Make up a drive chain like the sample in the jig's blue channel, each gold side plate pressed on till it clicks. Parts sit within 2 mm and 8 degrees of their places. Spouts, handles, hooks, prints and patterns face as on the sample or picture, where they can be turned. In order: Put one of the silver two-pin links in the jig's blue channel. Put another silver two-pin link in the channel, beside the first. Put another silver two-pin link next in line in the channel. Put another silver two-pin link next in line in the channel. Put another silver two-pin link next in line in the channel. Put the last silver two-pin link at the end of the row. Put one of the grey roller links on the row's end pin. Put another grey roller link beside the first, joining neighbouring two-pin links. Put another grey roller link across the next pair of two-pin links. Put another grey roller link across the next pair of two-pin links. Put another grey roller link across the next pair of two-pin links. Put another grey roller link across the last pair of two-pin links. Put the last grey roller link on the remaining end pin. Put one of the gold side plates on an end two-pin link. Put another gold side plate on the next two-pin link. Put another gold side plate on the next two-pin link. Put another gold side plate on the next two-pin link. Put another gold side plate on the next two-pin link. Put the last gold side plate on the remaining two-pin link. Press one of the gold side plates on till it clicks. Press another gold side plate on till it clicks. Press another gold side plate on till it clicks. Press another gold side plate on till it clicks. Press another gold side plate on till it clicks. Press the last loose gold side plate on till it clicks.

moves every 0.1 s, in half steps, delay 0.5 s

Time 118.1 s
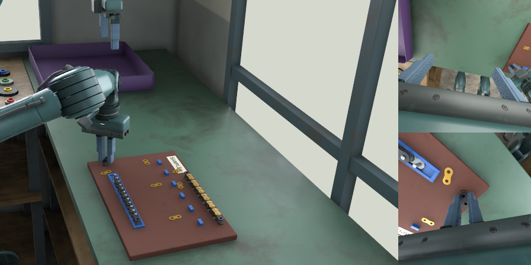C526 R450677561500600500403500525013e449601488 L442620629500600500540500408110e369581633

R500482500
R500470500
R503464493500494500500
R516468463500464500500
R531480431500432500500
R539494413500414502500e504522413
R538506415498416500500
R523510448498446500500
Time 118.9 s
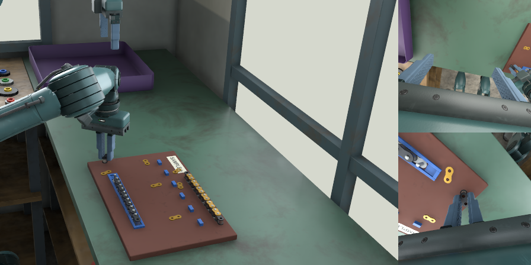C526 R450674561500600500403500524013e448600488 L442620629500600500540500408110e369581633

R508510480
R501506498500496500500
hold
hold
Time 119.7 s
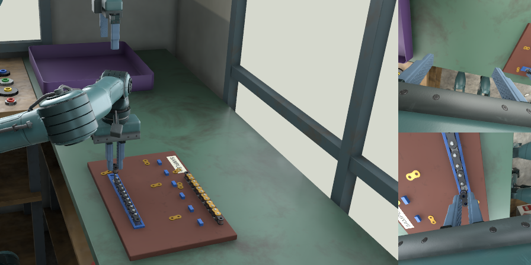C526 R459671542500600500408500461013e449605468 L442620629500600500540500408110e369581633

R500510500
R500510500
R500512500
R500514500
R500514500
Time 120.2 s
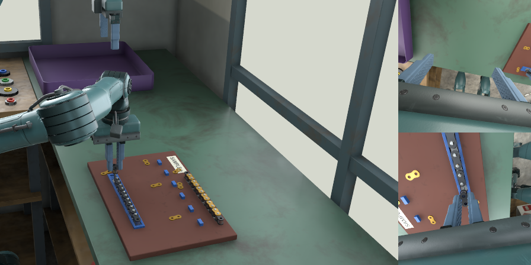C526 R458672542500600500408500461013e449605468 L442620629500600500540500408110e369581633

R500510500
R500508500
R498506499
hold
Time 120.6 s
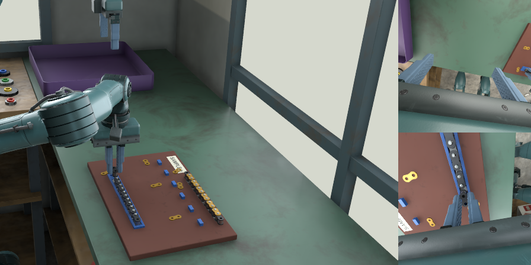C526 R458674542500600500408500462013e450606468 L442620629500600500540500408110e369581633

R500504500
R500506500
hold
hold
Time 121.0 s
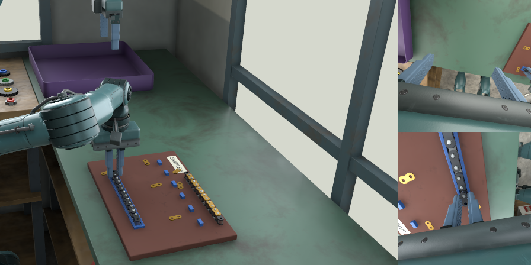C526 R458676542500600500408500462013e450606468 L442620629500600500540500408110e369581633

hold
R500502500500500500510
R500502500500500500506
hold
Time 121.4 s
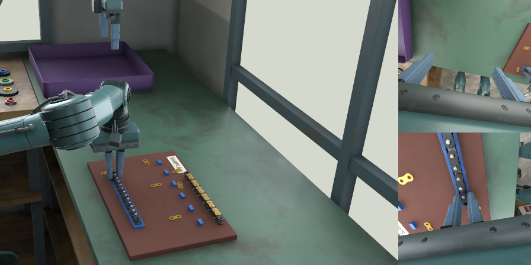C526 R458677542500600500408500462013e450607468 L442620629500600500540500408110e369581633

hold
R500498500
R500492500
R500486500
R500480500
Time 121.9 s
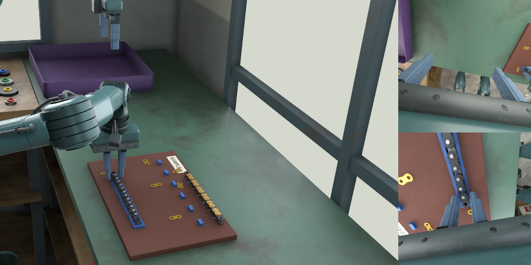C526 R458677542500600500408500462019e450607468 L442620629500600500540500408110e369581633

R502478500500504500500
R510480500500518500500
R522484497500536500500
R541490492498564500500e495488503
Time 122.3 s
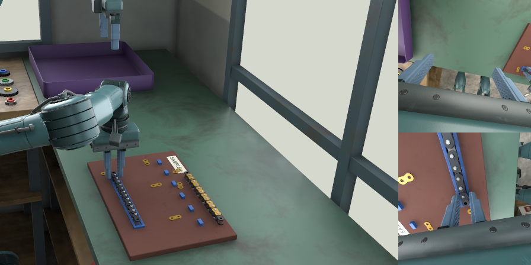C526 R458676542500600500408500462019e450607468 L442620629500600500540500408110e369581633

R559494488498586500500e495488505
R569496488500600500500e498492509
R569498488500600498500e500496510
R569500488500600498500e503498514
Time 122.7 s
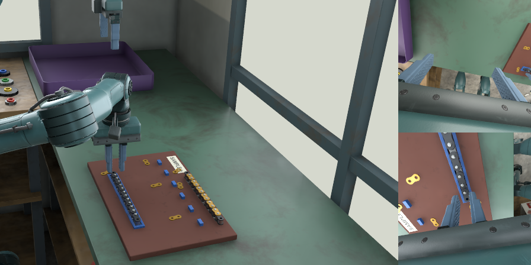C526 R460671542500600500403500474019e449605468 L442620629500600500540500408110e369581633

R567504489500598498500e504498518
R552508492500576500500
R532510495500552500500
R514508497500526500500
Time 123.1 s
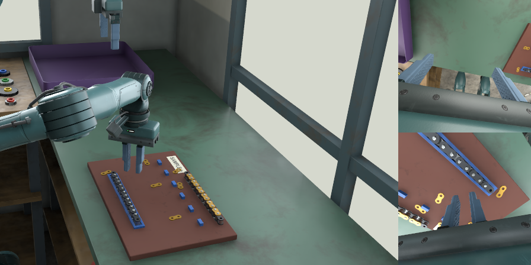C526 R472671540499600500405499531019e448603469 L442620629500600500540500408110e369581633

R504502499500510498500
hold
hold
R499512502
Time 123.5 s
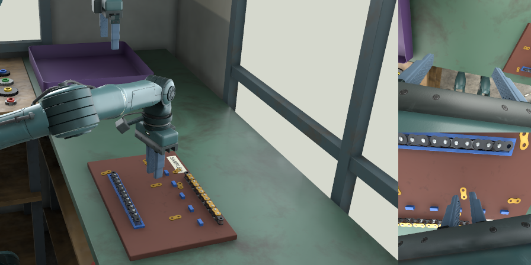C526 R484672538499600500443499582019e449603472 L442620629500600500540500408110e369581633

R497522505
R497530503
R499528502
R500522500
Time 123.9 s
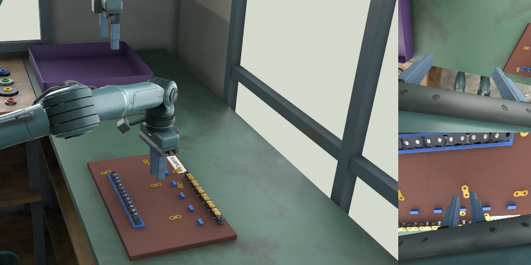C526 R485672538500600500447500585019e449603472 L442620629500600500540500408110e369581633

R502512500
R502506500
hold
R500500500
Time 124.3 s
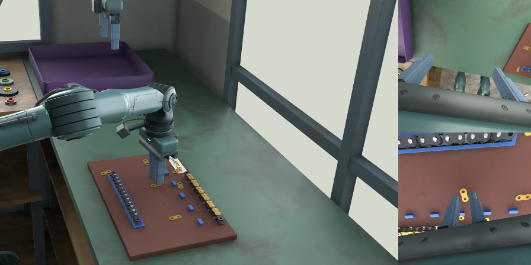C526 R484677539500600500447500585019e450605473 L442620629500600500540500408110e369581633

R500500500500500500481
hold
hold
hold
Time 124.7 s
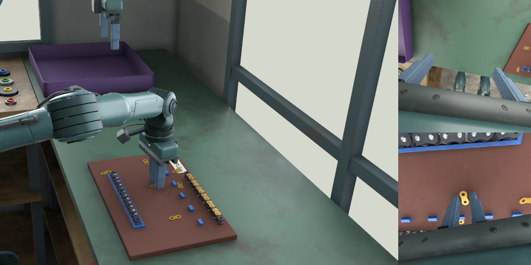C526 R485679539500600500447500585019e451606473 L442620629500600500540500408110e369581633

hold
hold
R500490500
R500480500
R500470500
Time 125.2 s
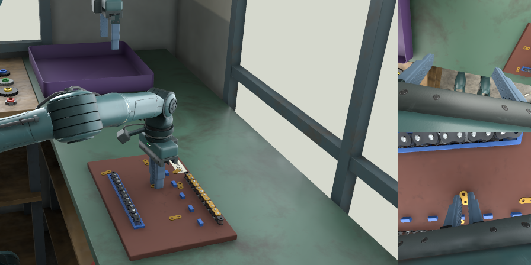C526 R485679539500600500447500585013e451606473 L442620629500600500540500408110e369581633

R500466498500498500500
R498472490500486500500
R495482479500470500500
R488488456500448502500
R483492436500432502500e483502434
R481494426500422502500
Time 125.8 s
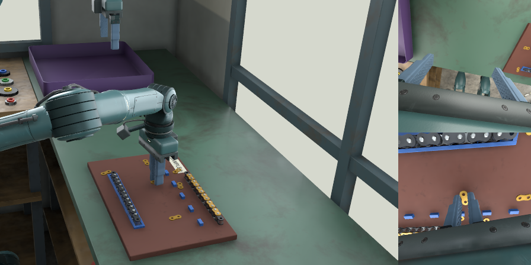C526 R484675538500600500447500585013e450605473 L442620629500600500540500408110e369581633

R481496426500420500500
R481500426500418500500
R480502424500418500500
R480502424500418500500
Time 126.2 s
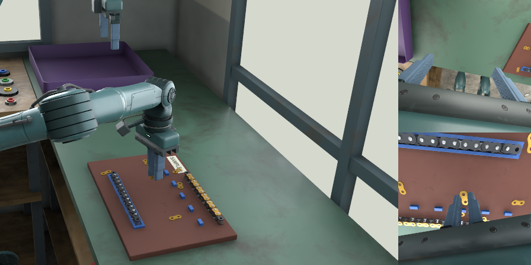C526 R483671532500600500426500567013e448604463 L442620629500600500540500408110e369581633

R481504428500422502500e467522438
R485508446499438502500
R490510467498458500500
R496512484500478500500
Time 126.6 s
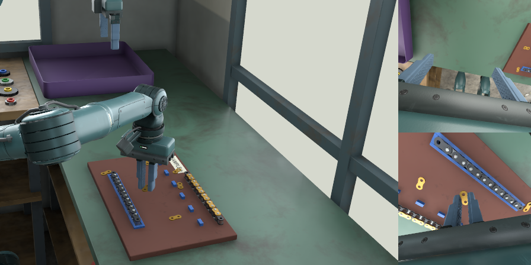C526 R479670516500600500401500516013e443609448 L442620629500600500540500408110e369581633

R499510494500492500500
R500506500
hold
hold
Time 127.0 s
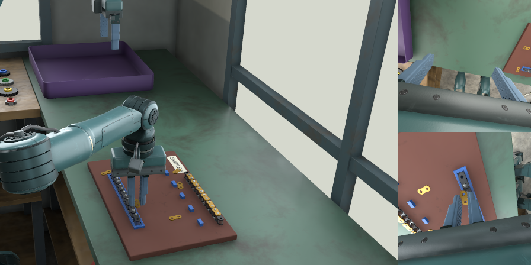C526 R476671504500600500405500470013e438612439 L442620629500600500540500408110e369581633

hold
R500504500500502500500
R498508500
R498512500
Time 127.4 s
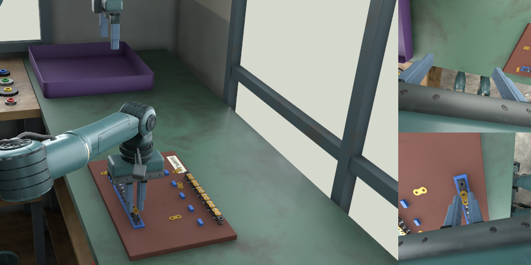C526 R476673502500600500408500461013e437614437 L442620629500600500540500408110e369581633

R500510500
R502506500
R500504500
hold
hold
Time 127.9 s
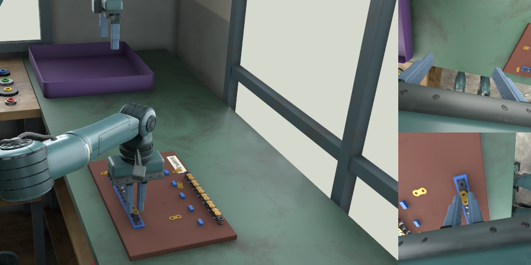C526 R475674502500600500408500462013e437614437 L442620629500600500540500408110e369581633

R500500500
hold
hold
hold
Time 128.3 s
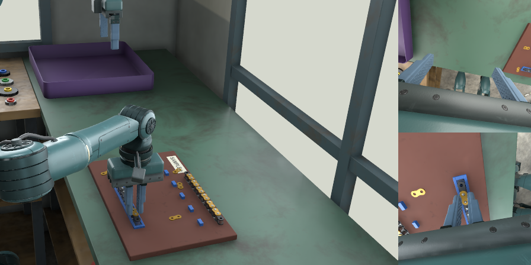C526 R475675502500600500408500462013e437614437 L442620629500600500540500408110e369581633

R500502500500500500510
R500502500500500500506
R500502500
hold
R500498500
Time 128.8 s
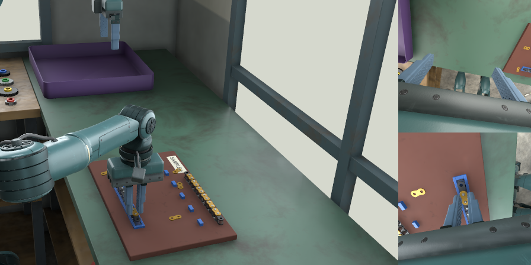C526 R475675502500600500408500462013e437614437 L442620629500600500540500408110e369581633

R500488500
R504482499500506500500
R508484500500518500500
R517488502500538500500
R532492505500560500500
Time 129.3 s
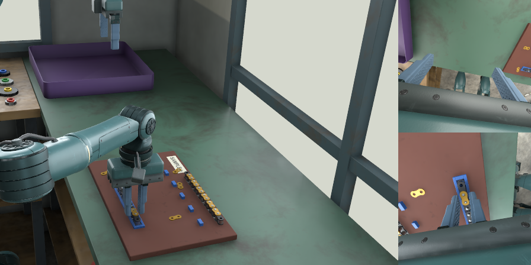C526 R475675502500600500408500462019e438614437 L442620629500600500540500408110e369581633

R543494507500576500500
R546496506500582500500e515484527
R546498506500584500500e513482530
R546500506498586499500
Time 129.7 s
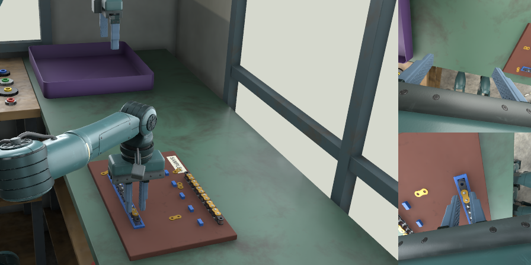C526 R476672502500600500405500470019e438613438 L442620629500600500540500408110e369581633

R546500506498584499500
R546502504500584498500e520508526
R542504503500576500500
R531508503500560500500
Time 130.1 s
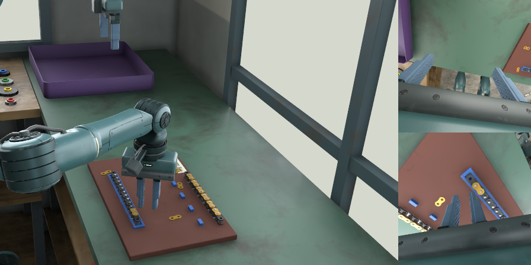C526 R484671503499600500401499516019e440612442 L442620629500600500540500408110e369581633

R517508504500538498500
R506504501500518498500
hold
hold
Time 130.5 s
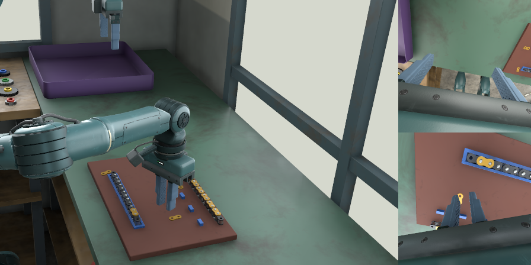C526 R493671505500600500428500569019e443610448 L442620629500600500540500408110e369581633

hold
R500510502
R499522502
R499530502
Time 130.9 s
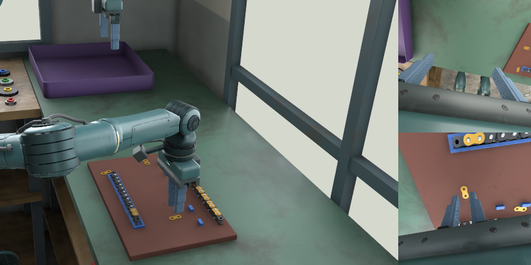C526 R498672505500600500453500588019e445611451 L442620629500600500540500408110e369581633

R500528500
R500522500
R500512500
R500506500
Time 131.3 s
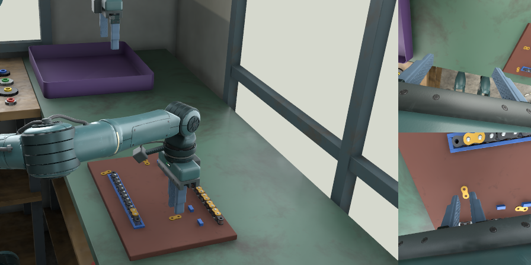C526 R498674505500600500453500588019e446612451 L442620629500600500540500408110e369581633

hold
R500500500500500500481
hold
R500502500
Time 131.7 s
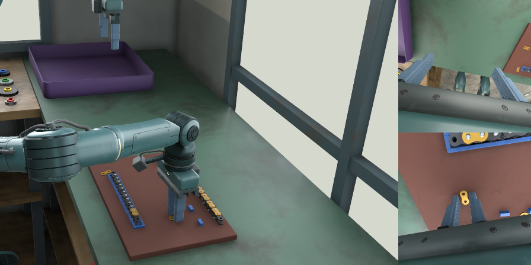C526 R498679505500600500453500588019e446614451 L442620629500600500540500408110e369581633

hold
hold
hold
R500492500
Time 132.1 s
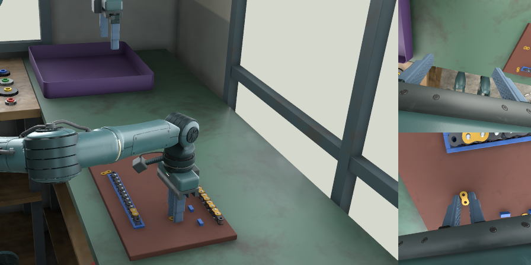C526 R498679505500600500453500588014e446614451 L442620629500600500540500408110e369581633

R500480500
R500468502
R500466502500498500500
R494474501500486500500
R484484502500470500500
R468490505500446500500
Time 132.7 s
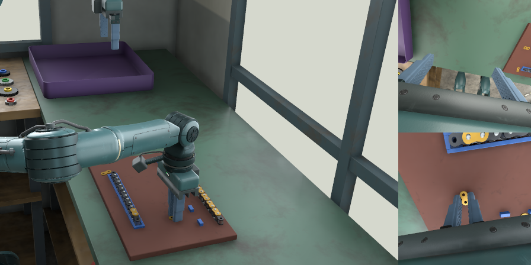C526 R498677505500600500453500588013e446613451 L442620629500600500540500408110e369581633

R455492508500426502500e487498480
R448494508500416502500e487498478
R448496508500416502500e486502476
R448498508500416500500e489504478
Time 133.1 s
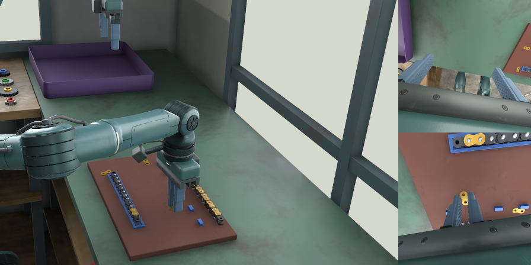C526 R497672506500600500447500585013e445612451 L442620629500600500540500408110e369581633

R447500510500416500500e489506480
R447502510500416502500e490504482
R448504508500418502500
R463506507500436502500
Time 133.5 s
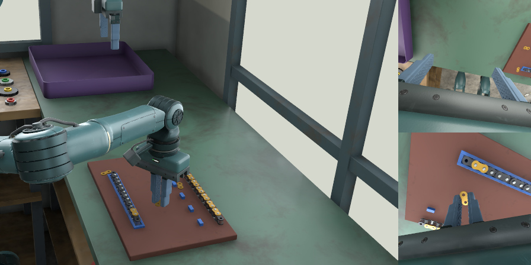C526 R486670507500600500408500540013e443612446 L442620629500600500540500408110e369581633

R476508503500456502500
R488510503500478502500
R496510501500492500500
hold
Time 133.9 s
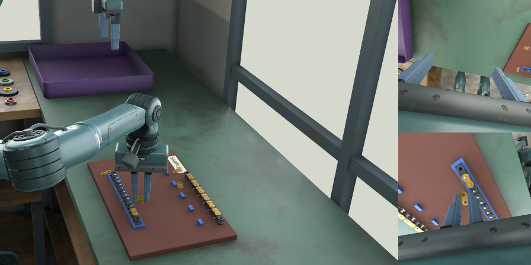C526 R475671509500600500402500481013e441613442 L442620629500600500540500408110e369581633

hold
hold
R502504500500502500500
R502508500500504500500
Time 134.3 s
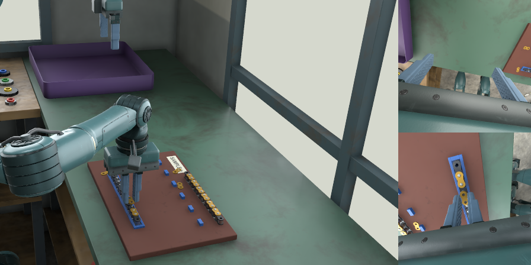C526 R472672509499600500408499461013e440614441 L442620629500600500540500408110e369581633

R500512500
R500510500
R500506500
hold
hold
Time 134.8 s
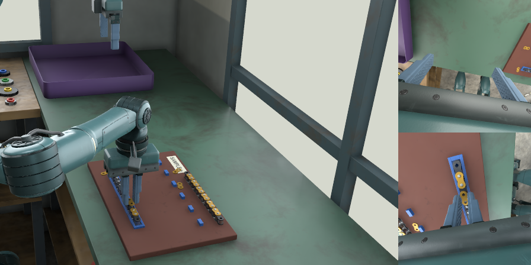C526 R472673509500600500408500462013e441614441 L442620629500600500540500408110e369581633

R500504500500500500510
R500502500500500500506
hold
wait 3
R500496500
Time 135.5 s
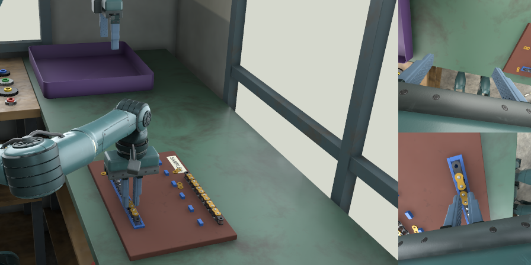C526 R472675509500600500407500462013e441615441 L442620629500600500540500408110e369581633

R500486500
R504480507502504500500
R510482518500514500500
R522486542500528500500
R537490571500542500500
